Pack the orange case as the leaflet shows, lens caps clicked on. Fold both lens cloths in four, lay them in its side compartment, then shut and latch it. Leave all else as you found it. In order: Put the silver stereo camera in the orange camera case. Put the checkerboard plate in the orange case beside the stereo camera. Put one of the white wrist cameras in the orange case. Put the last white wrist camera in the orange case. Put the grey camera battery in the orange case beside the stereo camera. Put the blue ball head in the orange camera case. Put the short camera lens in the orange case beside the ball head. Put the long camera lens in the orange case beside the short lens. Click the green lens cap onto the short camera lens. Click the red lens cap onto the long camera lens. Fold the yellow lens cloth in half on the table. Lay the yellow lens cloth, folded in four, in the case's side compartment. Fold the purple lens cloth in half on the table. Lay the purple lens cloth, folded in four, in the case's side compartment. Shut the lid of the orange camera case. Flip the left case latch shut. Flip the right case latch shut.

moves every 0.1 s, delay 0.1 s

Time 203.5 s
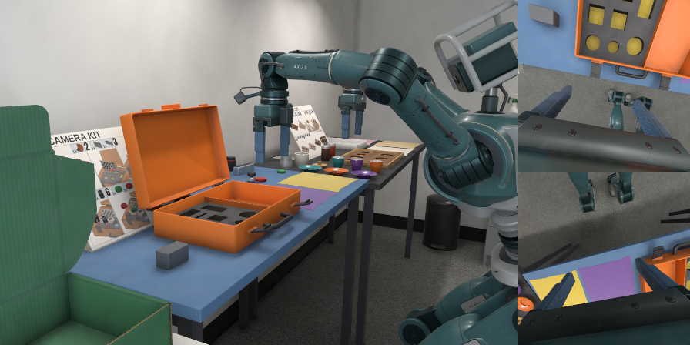C512 R576541607500600500450500413110e635499651 L511544522499600501550500587110e561495467

hold
R497499505501500501500
R493496512502499504500
R487493522503498507500
R480489532505498510500
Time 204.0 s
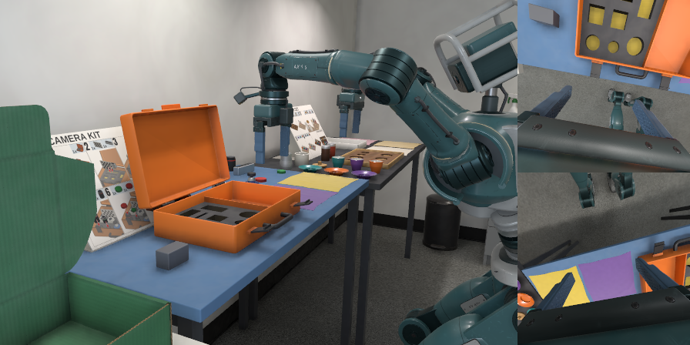C512 R574540611496600502451500413110e636499651 L511544522499600501550500587110e561495467

R476488538507498512500
R474487541508497513500
R474485543508497514500e509501506
R474485542507497514500e509500505
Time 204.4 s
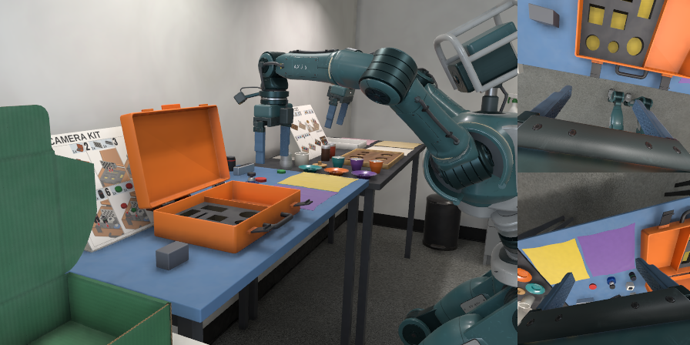C512 R562535628477597511455499411110e639501654 L511544522499600501550500587110e561495467

R476486538507497513500
R479488533506498511500
R485491525504499508500
R490494517503499505500
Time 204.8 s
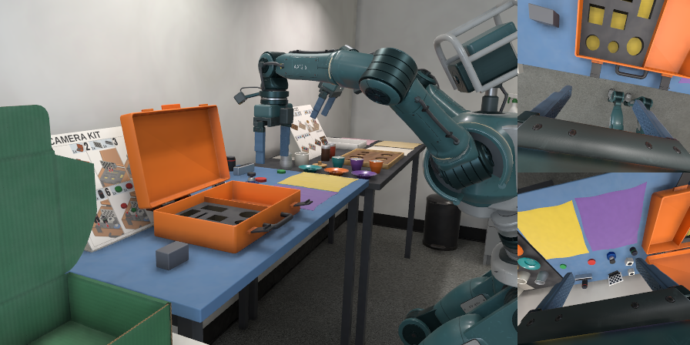C512 R552529643460590518459500409110e642502656 L511544522499600501550500587110e561495467

R494497509502499503500
R498499503
hold
hold
hold
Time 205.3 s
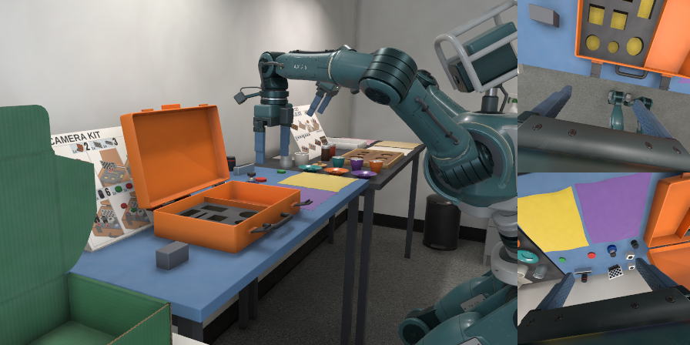C512 R550528647456588519459500409110e642502657 L511544522499600501550500587110e561495467

hold
B501499503
B503497509
B506495519
B509493529
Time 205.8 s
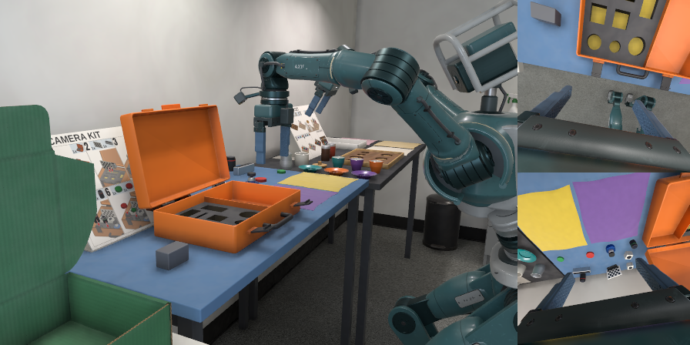C512 R548528646456588518461500408110e641502658 L511544520499600501548500588110e562495466

B512490537
B515487545
B517485553
B519484560
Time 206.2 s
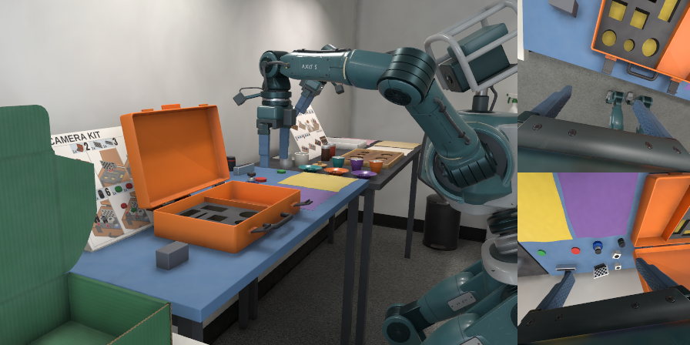C512 R533528639454588513473500404110e625502661 L512544510499600501537500593110e568495463

B521483565
B523482570
B524481574
B525481577
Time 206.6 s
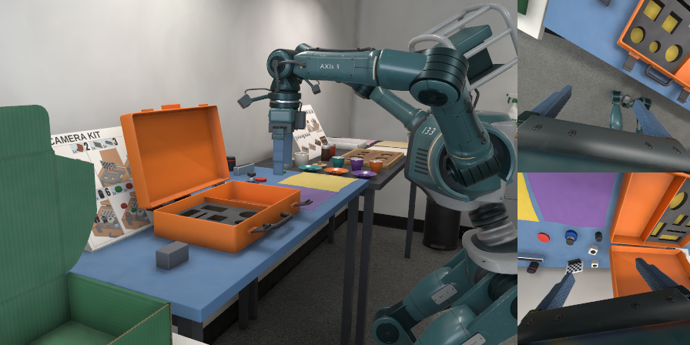C512 R510528623453588503493500400110e597502664 L516544492499600501516500599110e581495458

B526480579
B526480579
B526480578
B525480576
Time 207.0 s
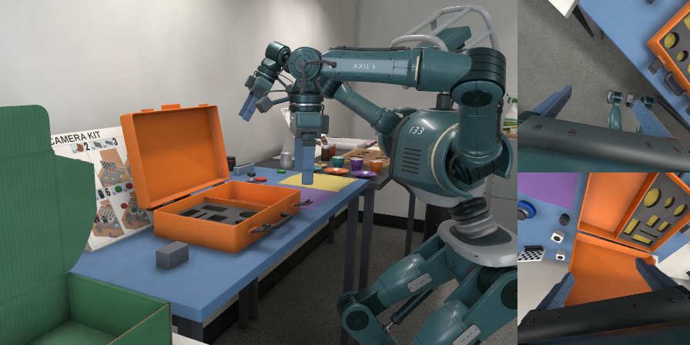C512 R488528598453588491518500402110e563502660 L526544473499600500492500600110e597495456

B524481573
B522482569
B520483564
B519485557
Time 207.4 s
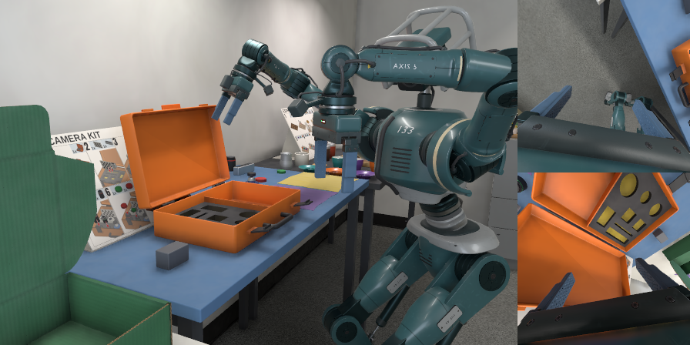C512 R474528572456588481539500408110e533502648 L539544459499600500470500595110e613495457

B517487550
B514489543
B511491535
B508493526
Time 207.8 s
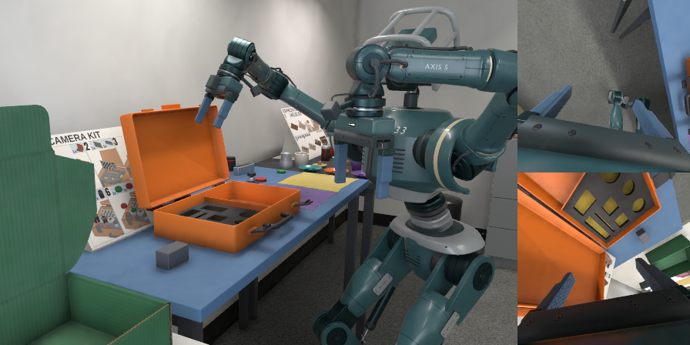C512 R468528553460588475553500415110e513502636 L549544450499600500456500590110e623495460

B505495517
B502498508
hold
hold
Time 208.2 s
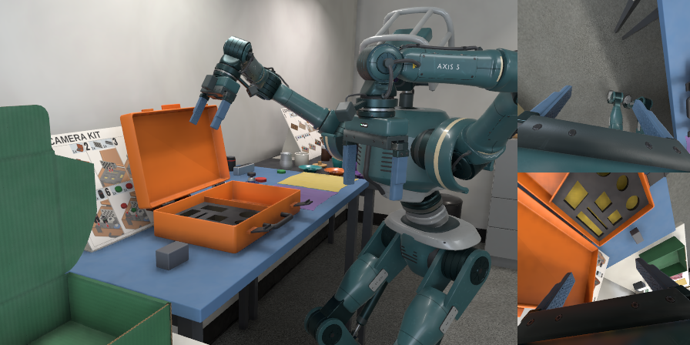C512 R467528547461588473556500417110e507502631 L552544448499600500452500588110e626495462

hold
hold
R502499504499503499500
R505498509498506498500
R509497515497509497500
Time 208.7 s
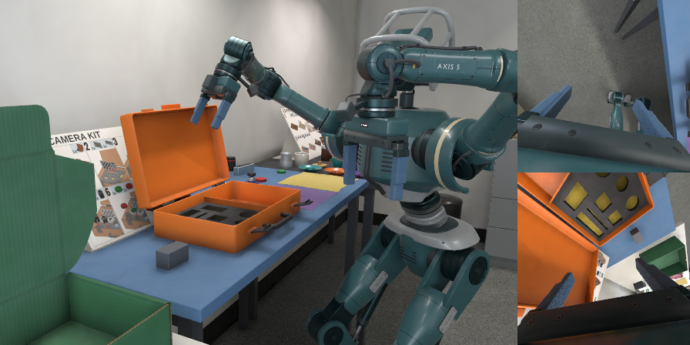C512 R468528548461588473555499416110e507502632 L552544448499600500452500588110e626495462

R511497521497512496500
R512496523496514495500
R512496524496515494500
R511496525496515494500
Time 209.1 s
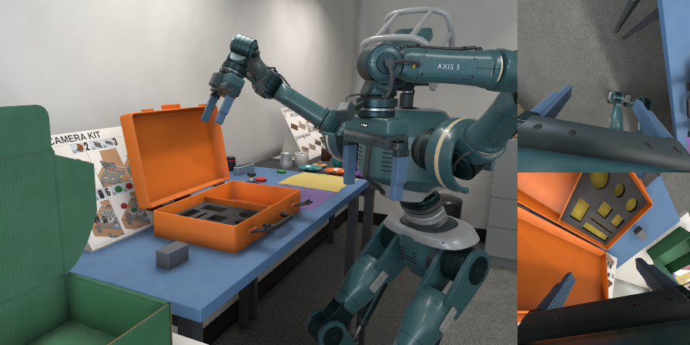C512 R472526556461589476539492408110e509502639 L552544448499600500452500588110e626495462

R511496525496515495500
R511496524496515495500
R510496524496515495500
R509496525496515494500
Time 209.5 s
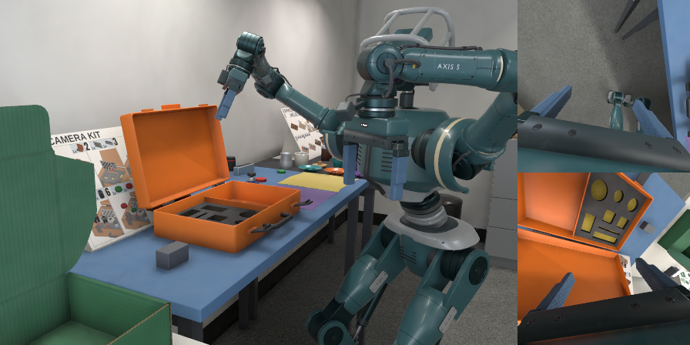C512 R477524568463591479516484403110e511502647 L552544448499600500452500588110e626495462

R509497525495515494500
R509497524495516495500e509501519
R508497524496515495500
R508497524496515494500
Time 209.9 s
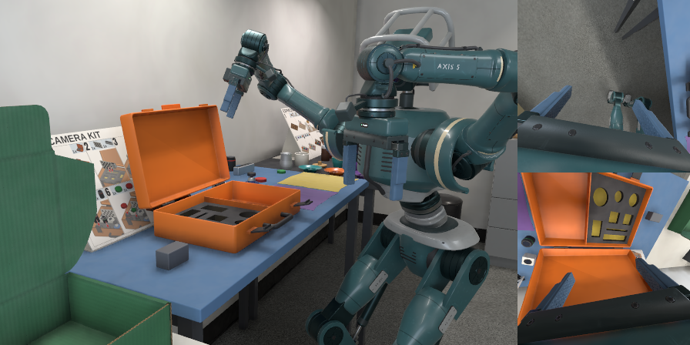C512 R481523579466592481491476403110e514503656 L552544448499600500452500588110e626495462

R508498524496515494500
R507498524496515495500
R507497524496515495500
R507498524496515495500
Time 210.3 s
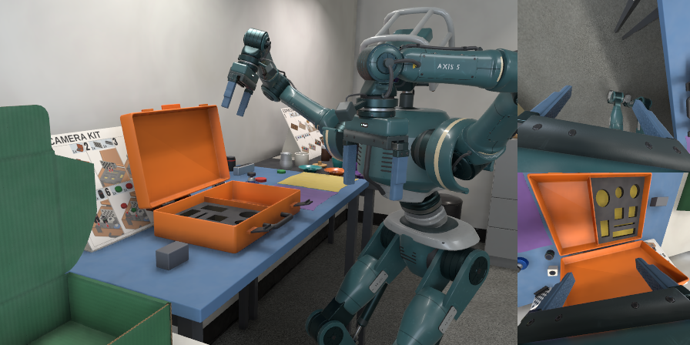C512 R484522590469594482466472410110e517506663 L552544448499600500452500588110e626495462

R506499524496515495500
R506499523494514495500
R506499523492513495500
R506498524490512495500
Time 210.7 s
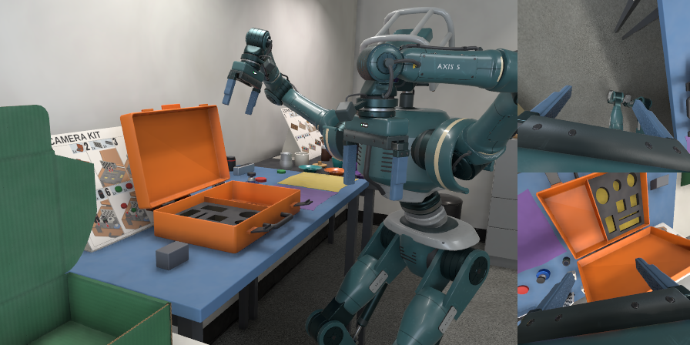C512 R487521600473594482445469423110e520510671 L552544448499600500452500588110e626495462

R505498525489511496500
R504499527489511497500
R504499528489511496500
R504498528488511496500
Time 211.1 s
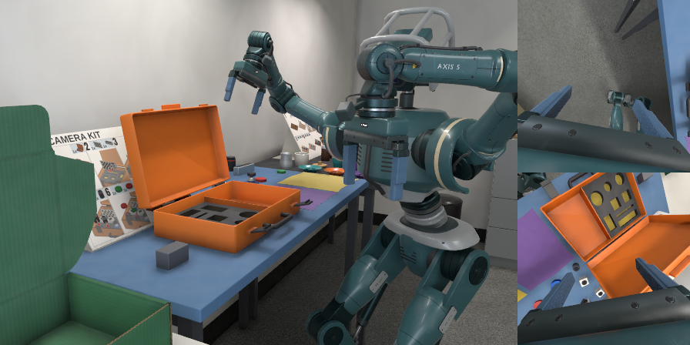C512 R489520611474592471430461440110e525518680 L552544448499600500452500588110e626495462

R503498528488511496500
R501499528489511496500
R500499527489511497500
R499498525488511497500
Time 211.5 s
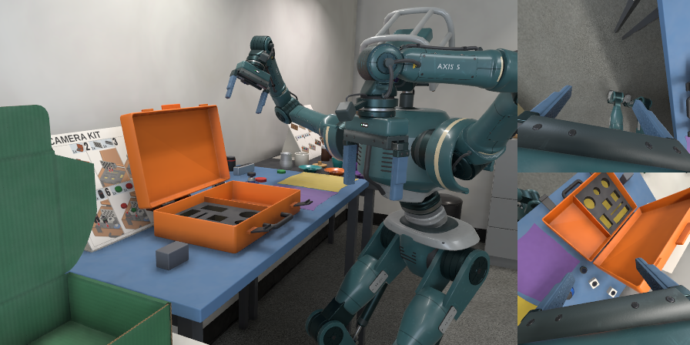C512 R490519624474587459419457460110e530528688 L552544448499600500452500588110e626495462

R497498523488511496500
R495499521489511496500
R494499519489511496500
R492498516489511497500
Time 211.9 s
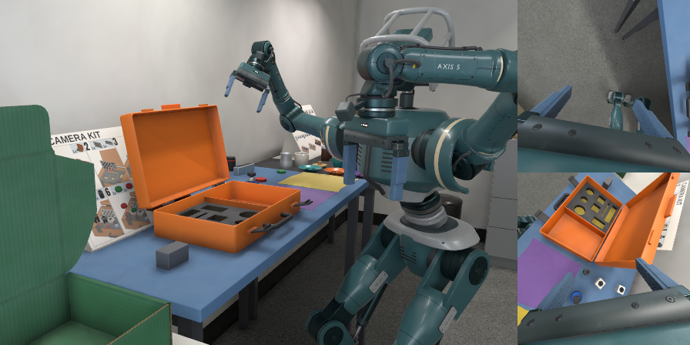C512 R489519634471580448411457483110e535537692 L552544448499600500452500588110e626495462

R490498512488511497500
R488499509488510496500
R488499507487509495500
R487499505487508495500
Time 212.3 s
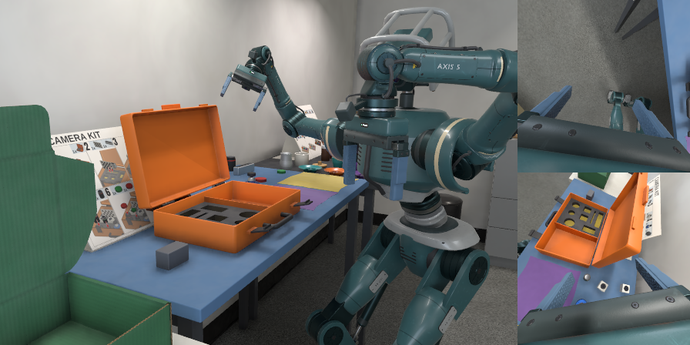C512 R484518640466572439408461506110e538542694 L552544448499600500452500588110e626495462

R487499505487508495500
R487498506486508495500
R486498506486508495500
R486499506487508495500
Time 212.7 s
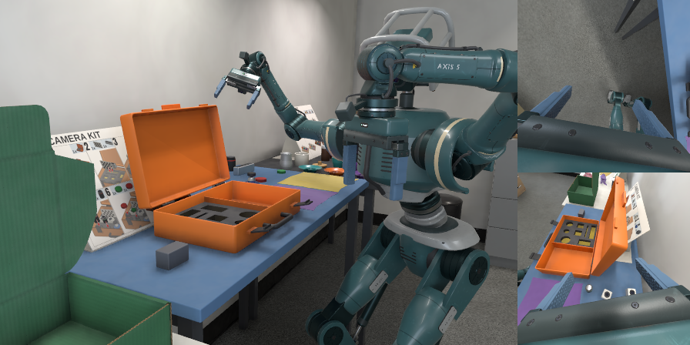C512 R479517643463561430407472524110e540545694 L552544448499600500452500588110e626495462

R486498505487508495500
R485498505486508495500
R485499505486508496500
R486499505488507496500
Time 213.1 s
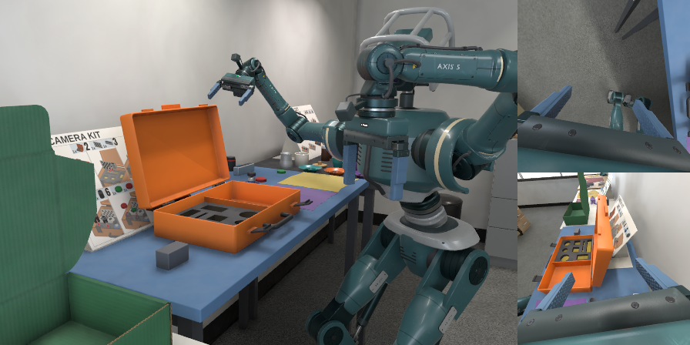C512 R472516645459549423409487540110e541547695 L552544448499600500452500588110e626495462

R489498504491506497500
R492498502493504498500
R495499501495503498500
R497500501e499503499
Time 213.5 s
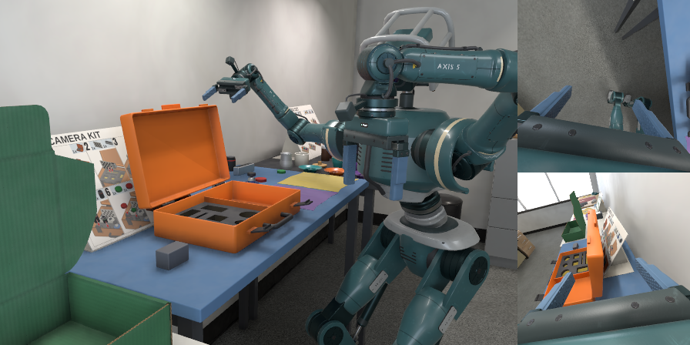C512 R467515646454539420413498549110e543549696 L552544448499600500452500588110e626495462

Re497504498
hold
hold
R502504506503500499478
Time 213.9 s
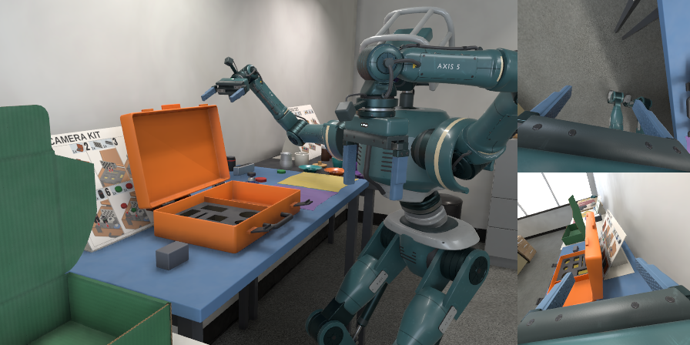C512 R466515647454538420413500550110e542550695 L552544448499600500452500588110e626495462

R504509514506500497500
R507514523509500494500
R509519530512500492500
R510523535514500492500
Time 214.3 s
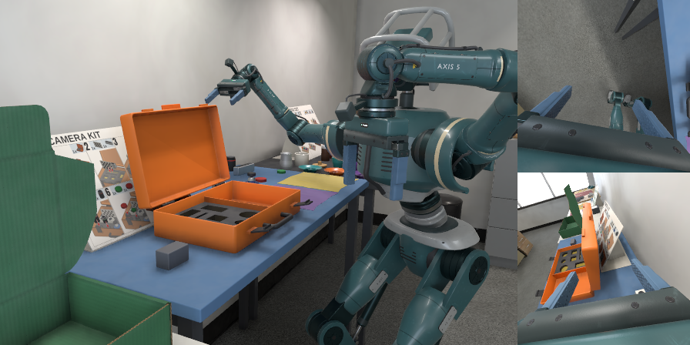C512 R468519653456547424414500550091e542549695 L552544448499600500452500588110e626495462

R511525538515499491500
R511526539515499491500
R510525537515500491500
R509521531512500493500
